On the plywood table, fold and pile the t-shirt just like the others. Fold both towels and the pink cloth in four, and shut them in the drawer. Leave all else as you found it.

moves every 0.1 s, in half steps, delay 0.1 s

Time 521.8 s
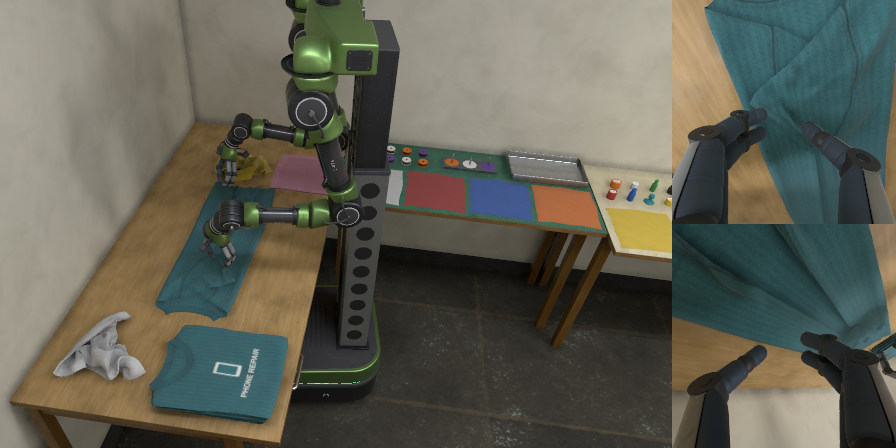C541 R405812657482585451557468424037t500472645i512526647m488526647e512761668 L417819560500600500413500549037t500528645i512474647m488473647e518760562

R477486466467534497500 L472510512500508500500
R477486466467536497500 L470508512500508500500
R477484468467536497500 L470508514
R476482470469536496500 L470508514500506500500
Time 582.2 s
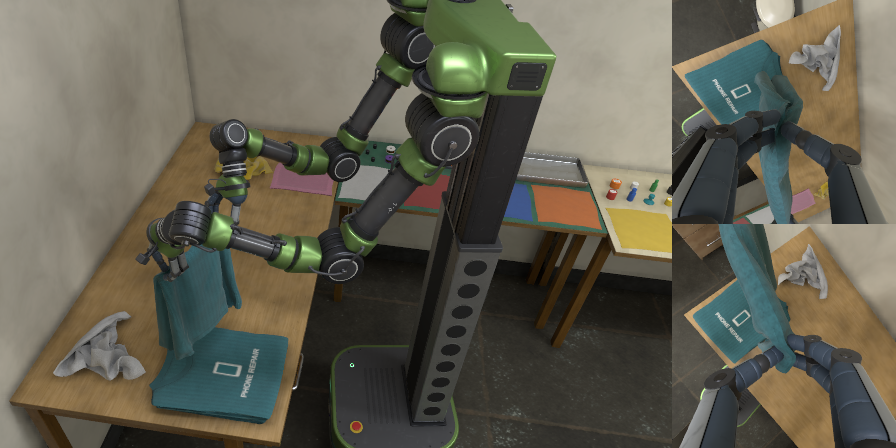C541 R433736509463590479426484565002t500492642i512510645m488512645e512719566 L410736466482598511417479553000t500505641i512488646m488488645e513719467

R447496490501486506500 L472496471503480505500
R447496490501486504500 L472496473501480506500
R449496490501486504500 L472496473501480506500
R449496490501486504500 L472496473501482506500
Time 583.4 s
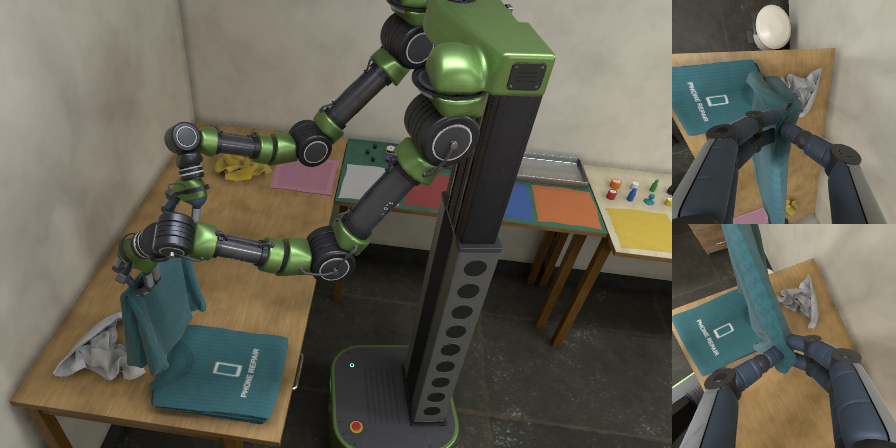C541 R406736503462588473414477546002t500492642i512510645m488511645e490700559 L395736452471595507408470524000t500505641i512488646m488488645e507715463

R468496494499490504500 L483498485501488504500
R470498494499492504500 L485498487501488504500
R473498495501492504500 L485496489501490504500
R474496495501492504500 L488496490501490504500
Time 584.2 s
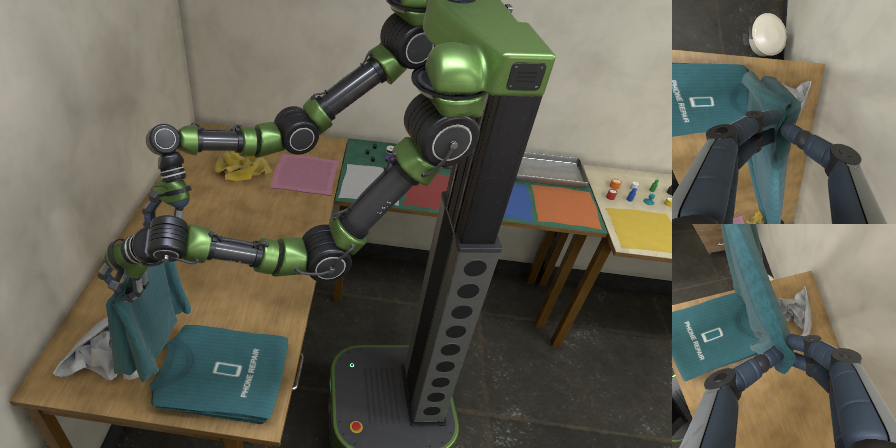C541 R396736500462587470411474538001t500492642i512510645m488511645e482689557 L389736448466594505407466513000t500505641i512488646m488488645e506714463

hold
hold
hold
hold
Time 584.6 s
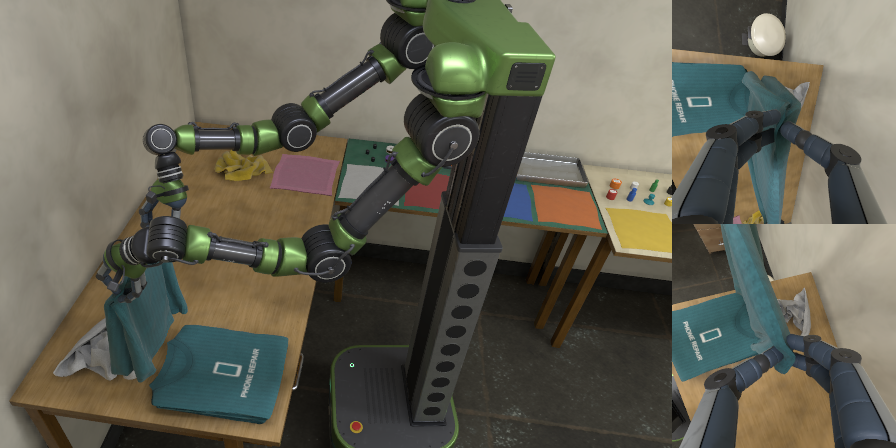C541 R396736500462587470411474537001t500492642i512510645m488511645e482689556 L389736447466594505407465513000t500505641i512488646m488488645e506714463

hold
R503496505 L503496504
hold
hold
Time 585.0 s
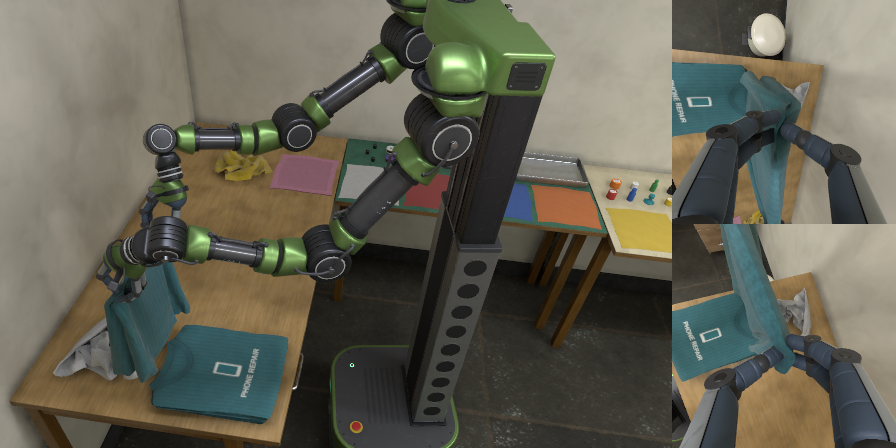C541 R396736500462587470411474537001t500492642i512510645m488511645e482689557 L389735447466594505407465513000t500505641i512488646m488488645e506714463

hold
hold
hold
R505498503
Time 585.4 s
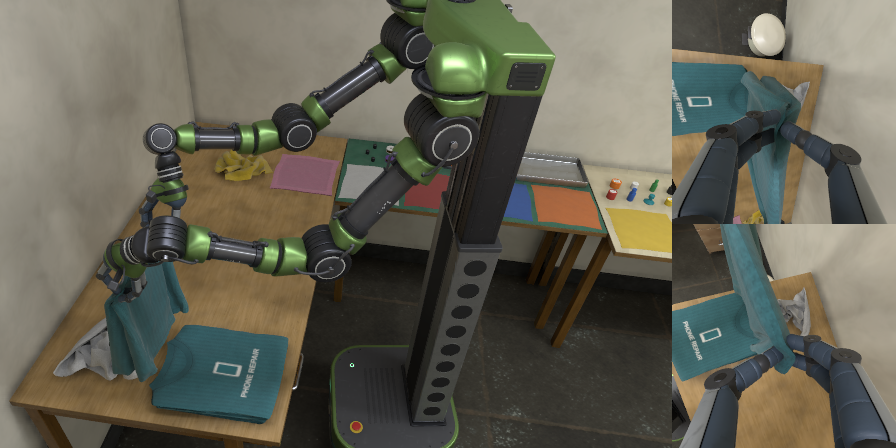C541 R396736500462587470411474537001t500492642i512510645m488511645e482689557 L389735448466594505407465513000t500505641i512488646m488488645e506714463

hold
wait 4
R495504503500500502500 L496504499
R486512501501500504500 L487512497498500502500
R482518500503500505500 L482518493499500504500
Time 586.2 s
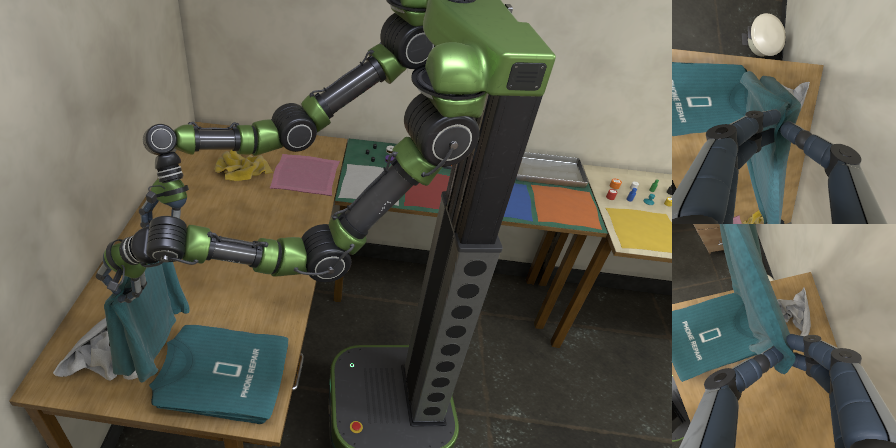C541 R395736500461587470411473537001t500492642i512510645m488511645e481688556 L388736447466594505407465513000t500505641i512488646m488488645e505713463

R482522500503500505500 L480520494
R488522500503500505500 L485522495499502504500
R494524501503500505500 L491522498499502506500
R505528503 L500526498
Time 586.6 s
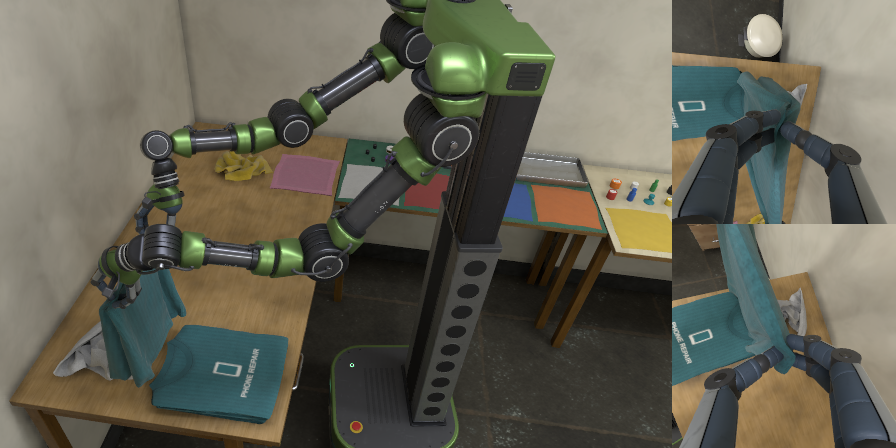C541 R391741499459587472412470537001t500492642i512510645m488511645e480685555 L385740446464593504408463514000t500505641i512488646m488488645e504712462

R511528502503500504500 L508528500501500506500
R517532503503500504500 L514532499
R521534502 L520534500501500504500
R525534501503502504500 L524534499501500504500
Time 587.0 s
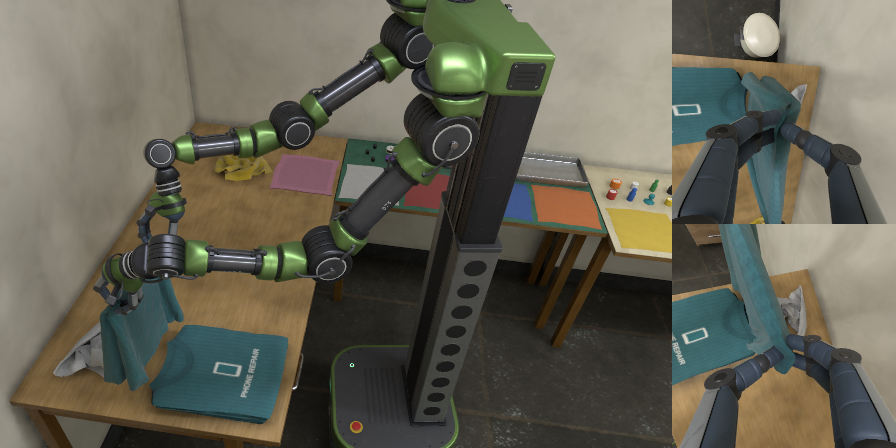C541 R393746499457586473412468536001t500492642i512510645m488511645e481687555 L386746446461592505409461513000t500505641i512488646m488488645e507715462

R527534501503502505500 L526534499501500506500
R531532500 L528534498
R533532500 L530532498
R535530499503500504500 L533530500499500504500
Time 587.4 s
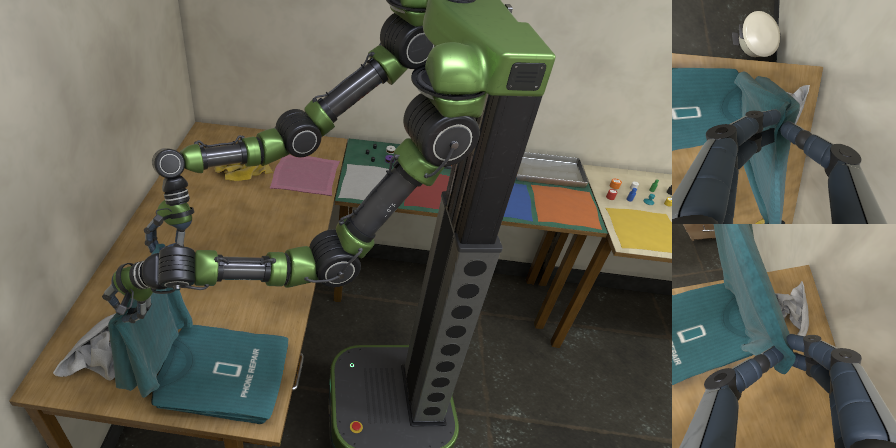C541 R397752499455586475414466537001t500492642i512510645m488511645e486694555 L390752445459591505410459513000t500505641i512488646m488488645e512718463

R536530499 L535528499
R538528498503502504500 L538530498
R540528498503502504500 L540530496500500502500
R540530498 L540530496501500504500
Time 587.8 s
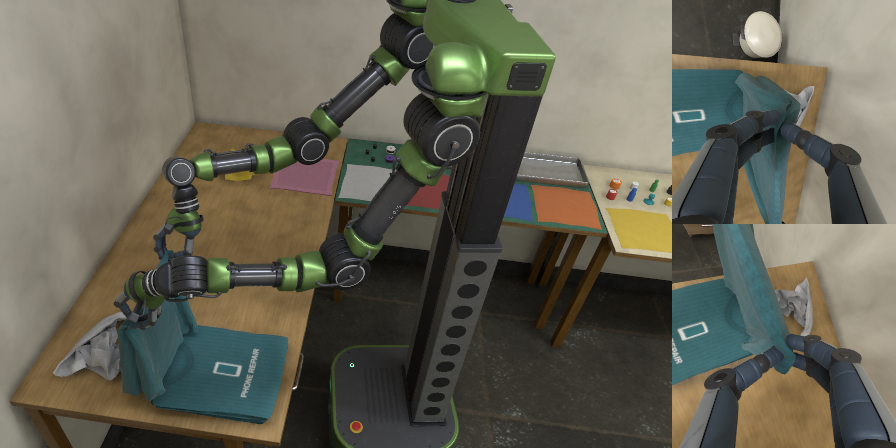C541 R402757498454585477414464537001t500492642i512510645m488511645e492700556 L395757445458590505411457514000t500505641i512488646m488488645e518721464

R540532498503500504500 L540530496
R540532498504500501500 L540532496501500504500
R540532498504500501500 L540532498
R540532498504502501500 L540532498
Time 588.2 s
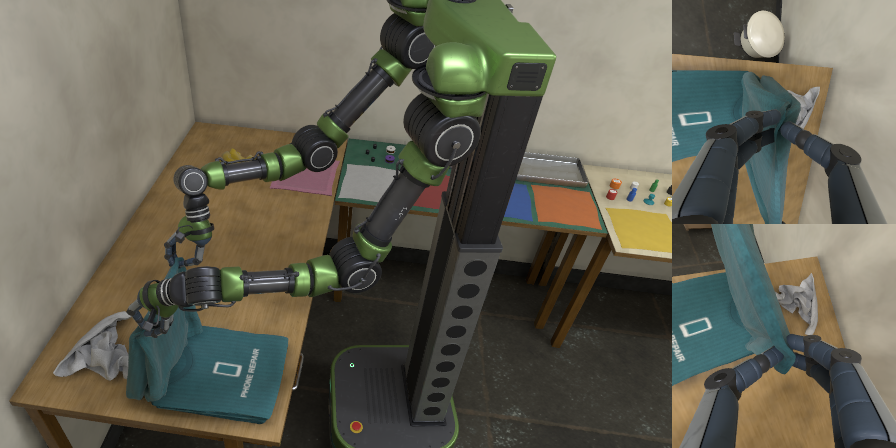C541 R408762497453586479415462536001t500492642i512510645m488511645e497705556 L401762444456590506411456513000t500505641i512488646m488488645e524724465

R540534498 L540534498500500502500
R543534500502500502500 L540534498
R542534498503500504500 L542534496500500502500
R542534498 L542534498500500502500
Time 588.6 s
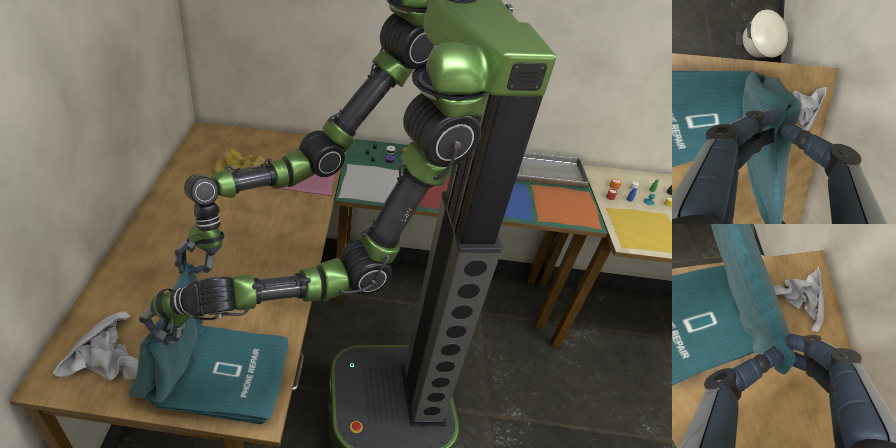C541 R414767497452585480415461536001t500492642i512510645m488511645e501709556 L407767443455589506412455513000t500505641i512488646m488488645e529726466

R542534498505500503500 L542534496501500504500
R542536498 L542534498
R542536498504500501500 L542534496
R542536498504502501500 L542536498498500502500
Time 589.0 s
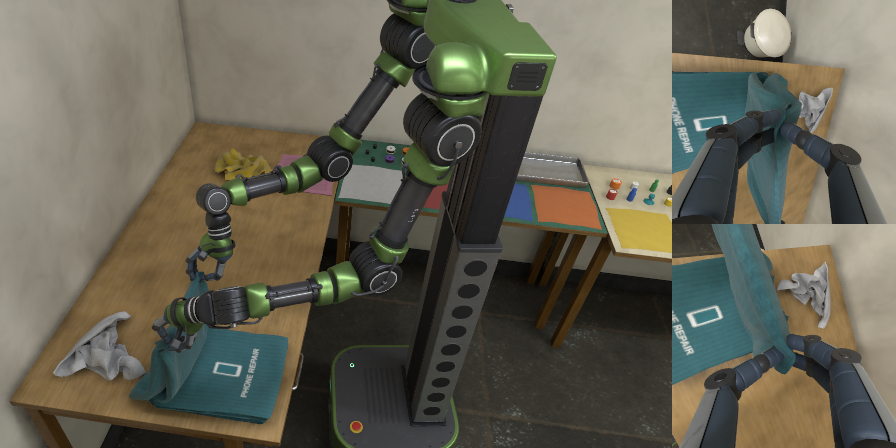C541 R420773496451585482416459535001t500492642i512510645m488511645e506713557 L413773442454588506412453513000t500505641i512488646m488488645e535728467

R542536498 L540536496
R542536498504500501500 L542538498500500502500
R538534498505500503500 L538534496500500502500
R529524500 L530526498500500502500
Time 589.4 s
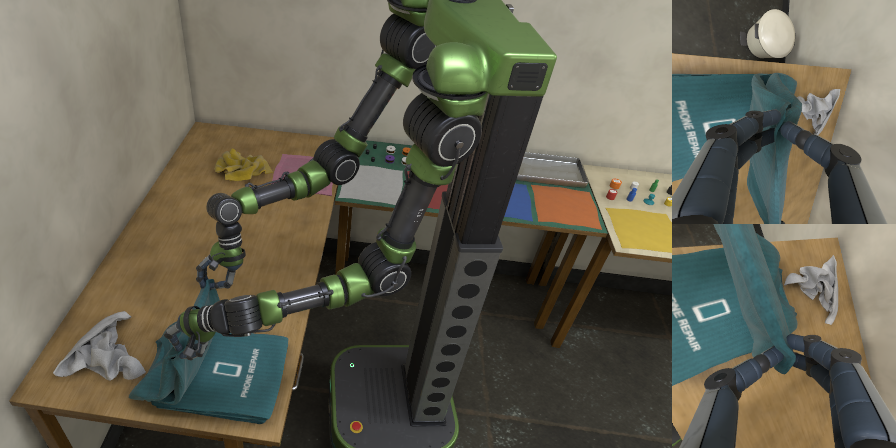C541 R427780495450585485416457534001t500492642i512510645m488511645e512716558 L420780441453588506413452513000t500505641i512488646m488488645e542730469

R516512501
hold
hold
hold
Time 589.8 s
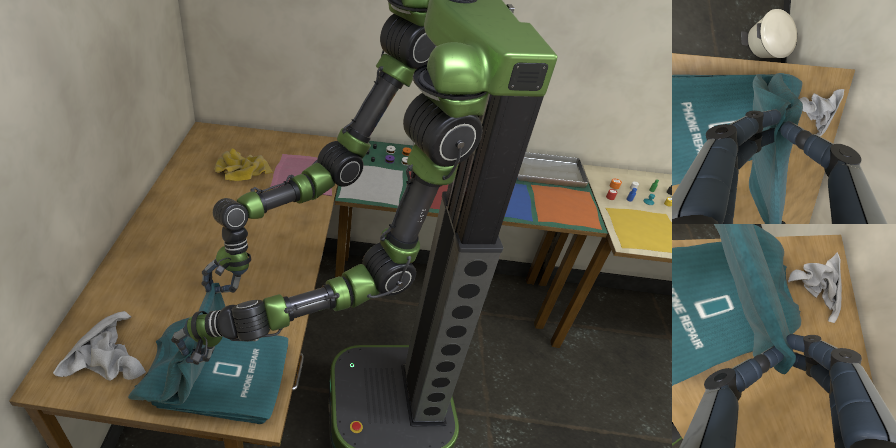C541 R429782495449585486417456534001t500492642i512510645m488511645e514717558 L422782441452588506413452513000t500505641i512488646m488488645e543730469

hold
hold
hold
hold
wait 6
